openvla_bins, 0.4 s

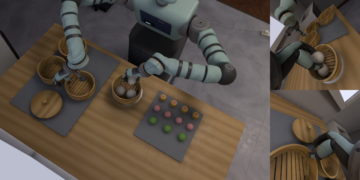R -345 -29 1136, -7 44 90, -96 20 -17, 28, tips 13 19 104, 18 59 105, 4 60 105. L -15 -50 1123, -7 44 89, 100 9 3, 35, tips 13 -15 104, 18 -63 105, 4 -63 105. Base. Camera 1916, 7 -44 -89

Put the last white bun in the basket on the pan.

128 128 128 128 128 128 89 128 128 128 128 128 128 128 128 128 118 129 161 128 131 134 65 128 128 128 128 128 128 128 128 128 128 128 128
